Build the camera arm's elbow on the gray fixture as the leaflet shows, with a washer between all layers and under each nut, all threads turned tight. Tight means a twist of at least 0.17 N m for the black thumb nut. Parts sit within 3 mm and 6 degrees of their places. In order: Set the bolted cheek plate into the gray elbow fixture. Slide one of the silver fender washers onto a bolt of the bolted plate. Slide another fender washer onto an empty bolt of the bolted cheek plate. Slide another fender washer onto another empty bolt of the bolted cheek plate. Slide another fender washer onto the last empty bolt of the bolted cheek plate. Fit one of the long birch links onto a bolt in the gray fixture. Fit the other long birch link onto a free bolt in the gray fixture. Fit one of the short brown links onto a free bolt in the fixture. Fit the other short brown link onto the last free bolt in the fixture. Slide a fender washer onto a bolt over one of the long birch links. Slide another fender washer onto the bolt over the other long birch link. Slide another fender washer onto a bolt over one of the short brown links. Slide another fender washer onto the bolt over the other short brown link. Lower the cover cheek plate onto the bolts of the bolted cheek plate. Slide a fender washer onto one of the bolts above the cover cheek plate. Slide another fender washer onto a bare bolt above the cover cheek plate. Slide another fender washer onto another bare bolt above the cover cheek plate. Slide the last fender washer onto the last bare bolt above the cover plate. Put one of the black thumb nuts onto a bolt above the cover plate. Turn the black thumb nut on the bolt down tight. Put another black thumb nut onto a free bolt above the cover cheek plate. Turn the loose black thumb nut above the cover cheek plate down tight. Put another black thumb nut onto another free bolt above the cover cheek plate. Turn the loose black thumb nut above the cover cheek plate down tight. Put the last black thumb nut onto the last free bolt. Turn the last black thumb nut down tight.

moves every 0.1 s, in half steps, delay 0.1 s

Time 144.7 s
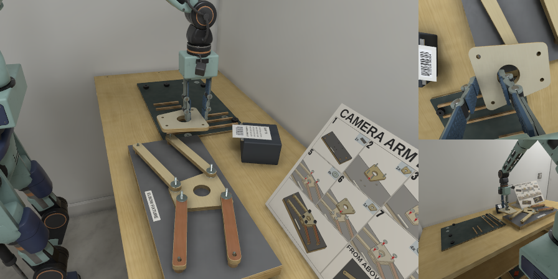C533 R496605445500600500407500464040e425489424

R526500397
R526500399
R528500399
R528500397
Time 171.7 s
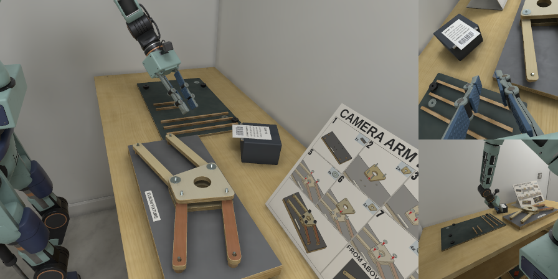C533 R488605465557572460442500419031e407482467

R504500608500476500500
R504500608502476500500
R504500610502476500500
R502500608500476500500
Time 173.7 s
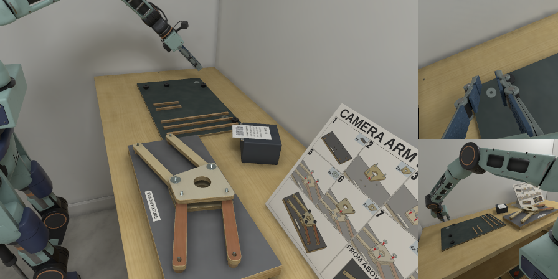C533 R490613579567572515522499403031e410519499

R502542502
R500518500
R500510500
hold
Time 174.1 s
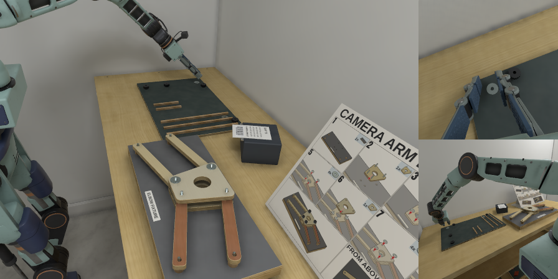C533 R491621580568572517524500403031e410526501

hold
hold
R498514498
R498528498e506518500
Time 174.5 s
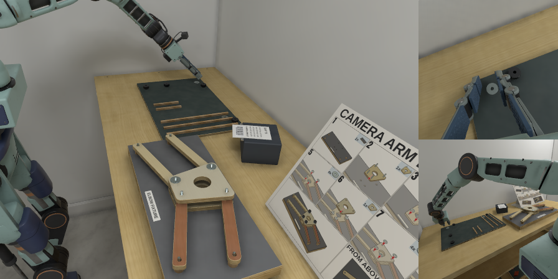C533 R491622580568572517524500403031e410526501

R498530498
R500520498
R498512500
hold
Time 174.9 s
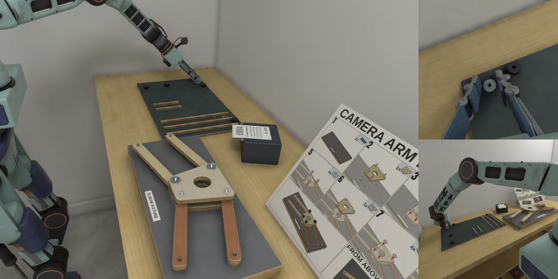C533 R490627580568572517524500403031e410530502

hold
R500504500
R500502500500500502492
hold
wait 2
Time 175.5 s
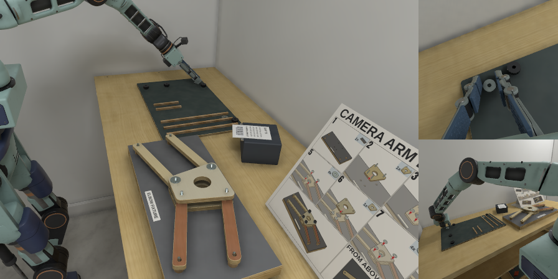C533 R490627580567572517524500403025e411530502

hold
R500502496
R500502494500500500496
R502502494
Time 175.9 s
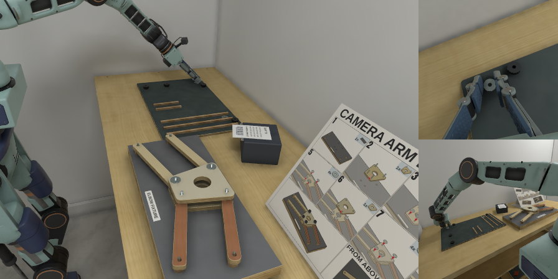C533 R490627579567572517524500403023e410530502

hold
hold
hold
hold
R500480500
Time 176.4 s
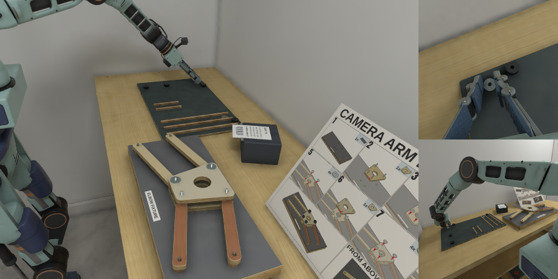C533 R490627579567572517524500403023e411529501

R500454500
R500422496
R501406486500504500500
R500418458500510500500
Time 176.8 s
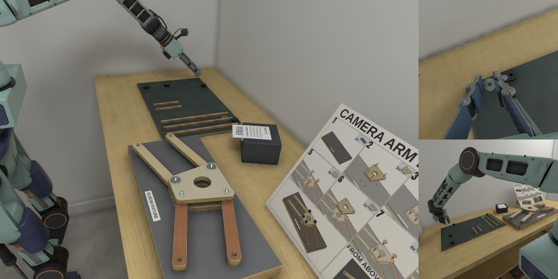C533 R491615578568572517524500403023e410522499

R500442428500516500500
R502472404500520500500
R500492394498522500500
R500502392498524502500e498458470
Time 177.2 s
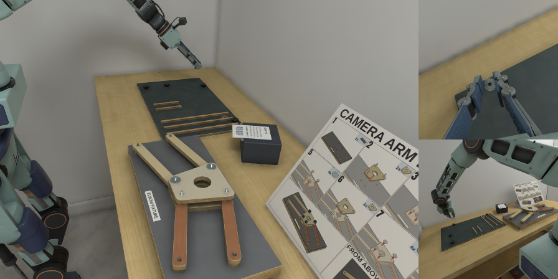C533 R491605561569572509512501401023e408506493

R500502390498524502500e500462468
R500502390498524500500e498464470
R498504390498524500500
R498504390500524500500
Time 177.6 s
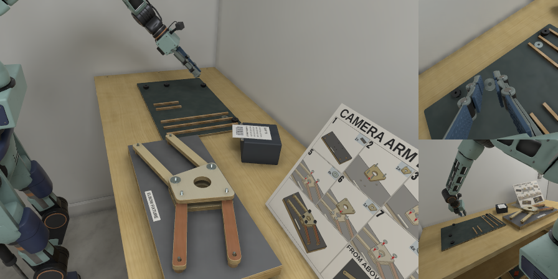C533 R490605538570572497495500400023e407497486

R500502390500524500500
R500500392498524502500
R500502392498524502500
R500502392500522500500
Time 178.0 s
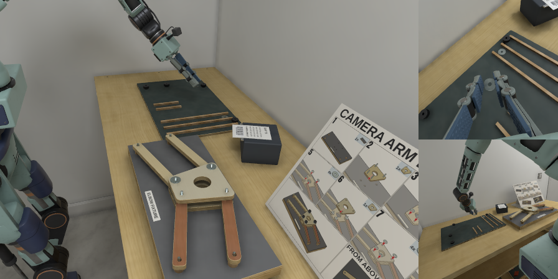C533 R490605514568572485478500402023e406490480

R500502392500522500500
R498502392498524500500
R500502390498524500500
R500502394500522500500
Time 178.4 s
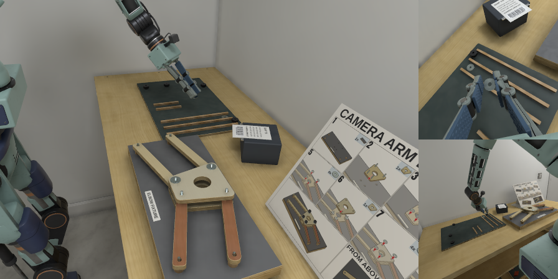C533 R490606490564572474462501408023e406485474

R500500390500522502500
R498502392498524502500
R498502392498524500500
R498502392500522500500
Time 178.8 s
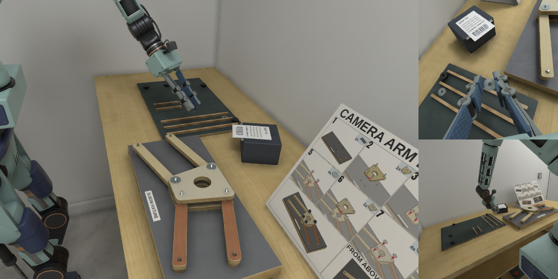C533 R490606466559572463447500415023e407483468

R498500392500522500500
R500500392500524500500
R500502392500524500500
R498502392498522500500
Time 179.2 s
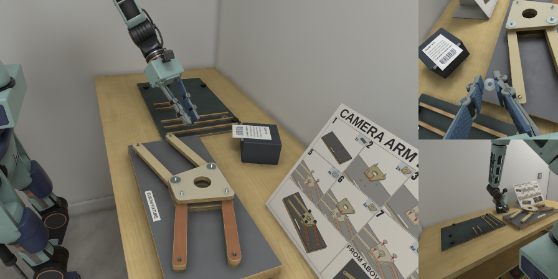C533 R490606443552572454433501426023e410481462

R498500392498522500500
R498502392500522500500
R500502392500522500500
R500500392500522500500
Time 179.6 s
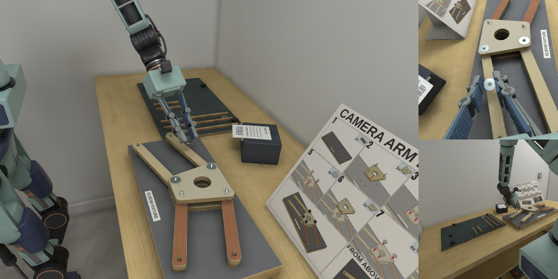C533 R490607419543572446422500438023e413481456

R498500392500522500500e523508455
R498502392500524500500
R498502392500524500500
R498500398498522500500
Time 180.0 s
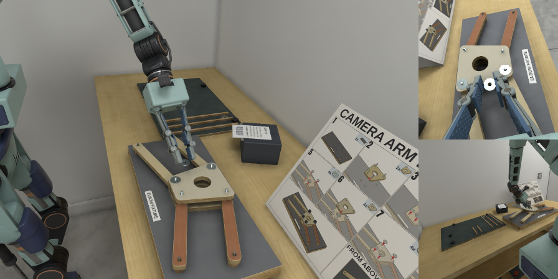C533 R489607395533572439412500453023e418483446

R499500408498518500500
R500500432500514500500
R500500458500508500500
R499500482
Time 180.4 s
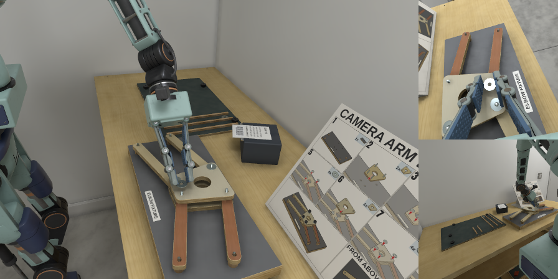C533 R489607378525572436407500464023e422486438

R500500494
R500500498
R500500500500502500500
hold
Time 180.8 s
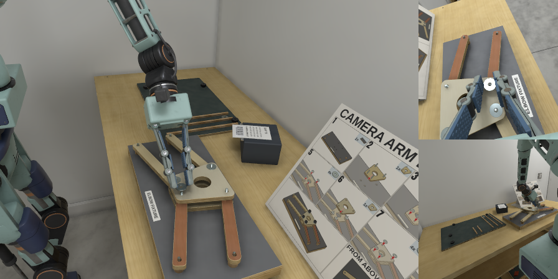C533 R489607376525572435407500464023e422486437

R500500500500500500500
hold
hold
R502504498
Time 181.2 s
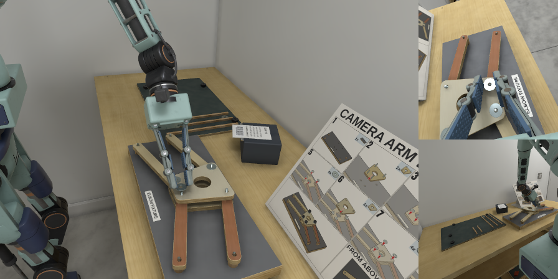C533 R489607376524572435406500465023e423486437

R504508496
R504508496
R502506498
R500508500
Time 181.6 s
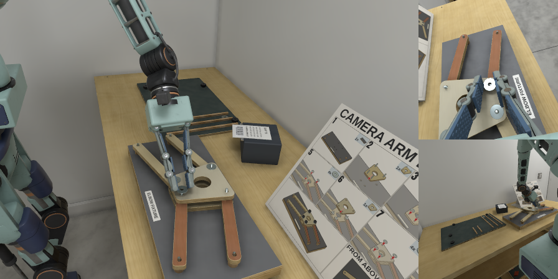C533 R490609375524572435406500465023e424487437

R500512500
R500512500
R500510500
R500506500
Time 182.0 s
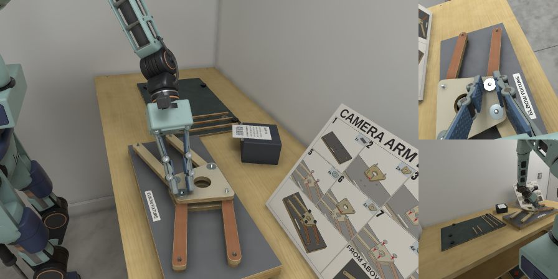C533 R490611375524572435406500465023e425489438

hold
hold
R498500500500500500510
R498500500500500500508
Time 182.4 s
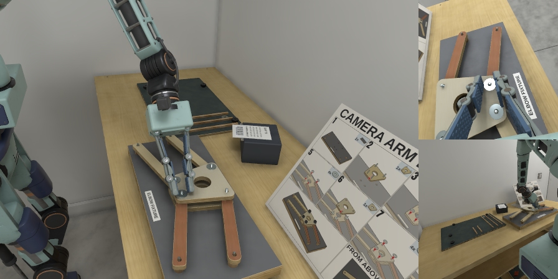C533 R490611375524572435406500465023e425489438

R500500500
hold
R500496500
R500478502502500500500
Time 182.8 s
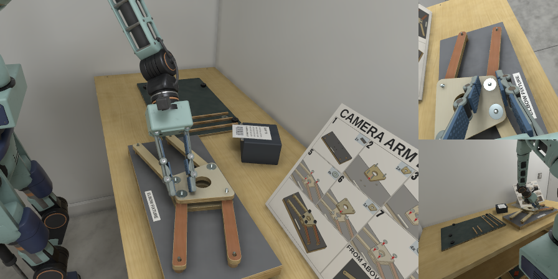C533 R490611375524572435406500465032e425489438

R504460508504504500500
R508466533512512505500
R517484559522520507496
R522494571528526508500
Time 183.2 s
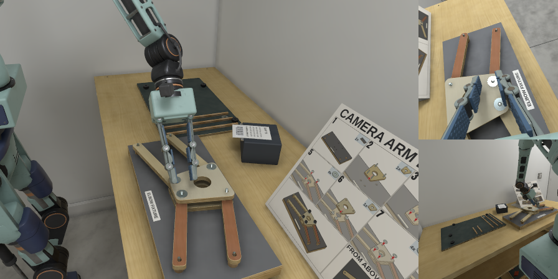C533 R491605380519576438404500470029e422485435

R520498573530528508500
R518500573530526506500
R520502573528526504496
R522502575528526502500
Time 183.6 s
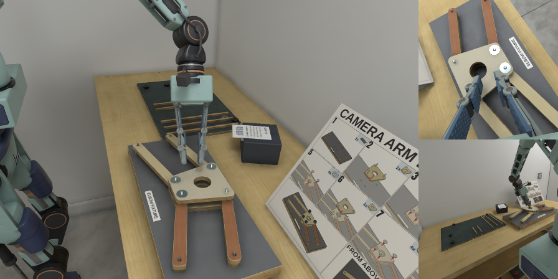C533 R495604396505589454400500490025e423487429

R522500577528526500500
R522500577526528500500
R523500579526528498496
R523502581524530495500
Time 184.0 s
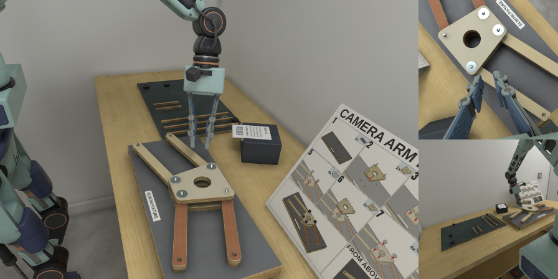C533 R500604413497596472401500511021e427491427

R523500583522530495500
R525500588522530495500
R527500590520532493495
R527502594519534491500
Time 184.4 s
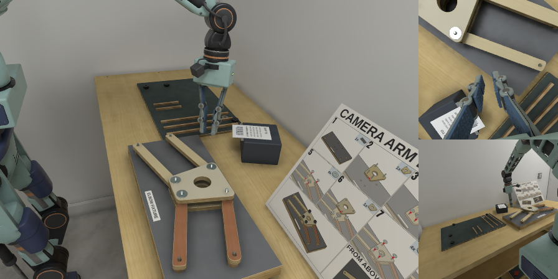C533 R505604431496599490406500533017e430495428

R528502596517534491500
R529502594517534491500
R529502592517534491496
R529500594515534489500
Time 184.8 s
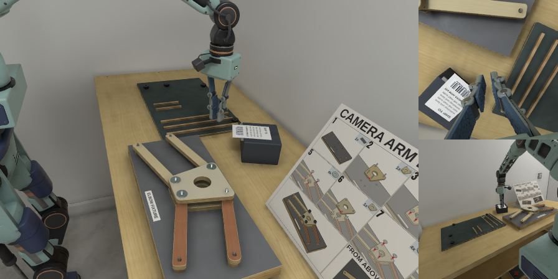C533 R511605452501600502417500556012e432498433

R528500596515534487500
R527502596513534487500
R529502594513534487500
R529502594511534485500
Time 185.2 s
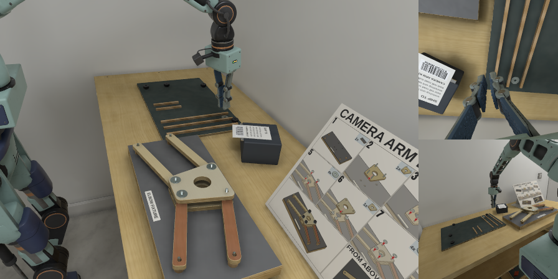C533 R517605473512599510434500576009e432500441

R529502592511534485491
R529508594511534483500
R527522588509532484500
R518552563505522488500
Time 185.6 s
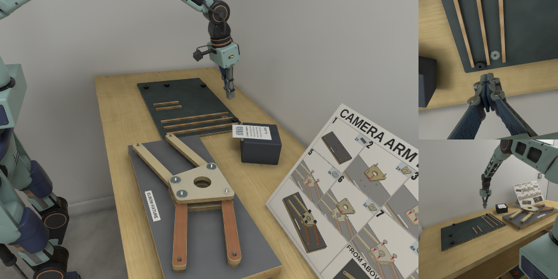C533 R524607493526596513456500590000e431502453

R512576537502512492500
R505570512500506496500
R502542502
R498520500
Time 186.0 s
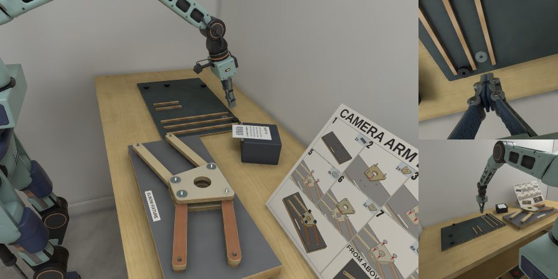C533 R526620500531594512464500593000e433511462

R500508498
hold
R500500498
hold
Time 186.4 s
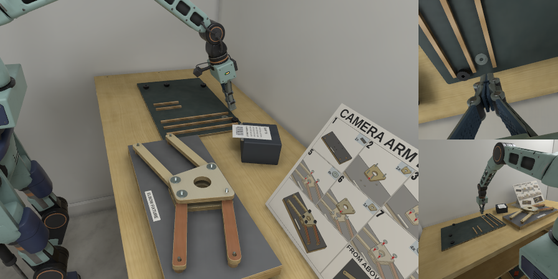C533 R526622500532594512464500593000e433512462

hold
R498510496
R496522494
R496526494
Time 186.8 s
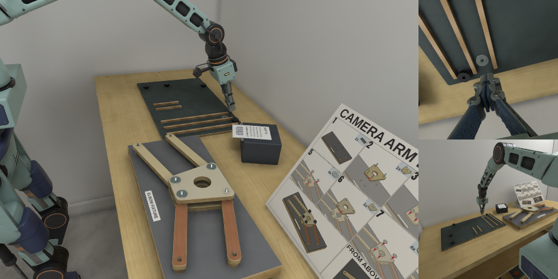C533 R526623499532594512464500593000e434512462

R498522498
R498516500
R500512500
R500508500
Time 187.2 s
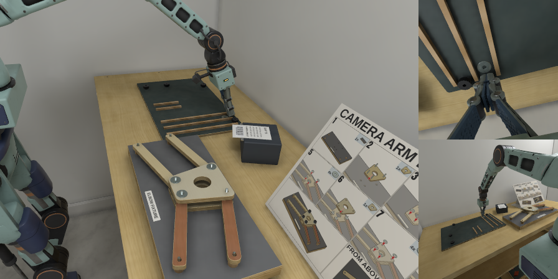C533 R525627499532594512464500593000e434514462

hold
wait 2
R498502498
R492502496
R484502493
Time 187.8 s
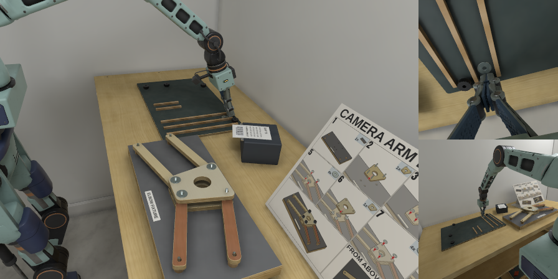C533 R525628499532594512464500593000e435515462

R477502491
R473502490
R471502488
R471502488
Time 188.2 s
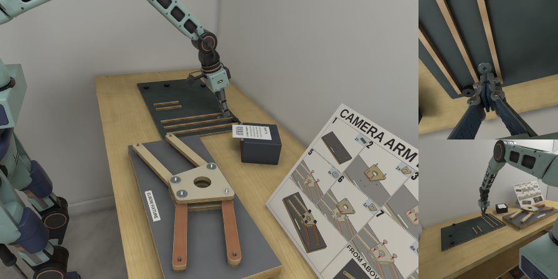C533 R520628497532594512464500593000e433510462

R471502488
R471502490
R469502488
R471502488
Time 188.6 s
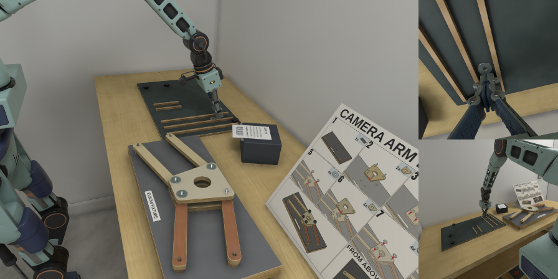C533 R513628494532594512464500593000e430505461

R471502488
R473502490
R478502493
R486502495
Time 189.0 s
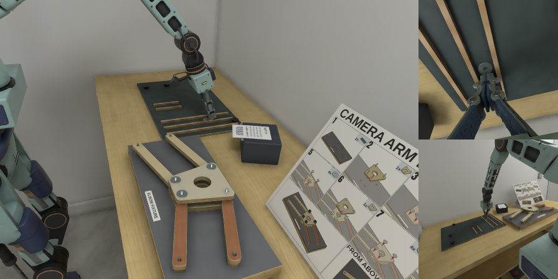C533 R507628492532594512464500593000e428500460

R492502498
R496500498
R500488500
R502476500
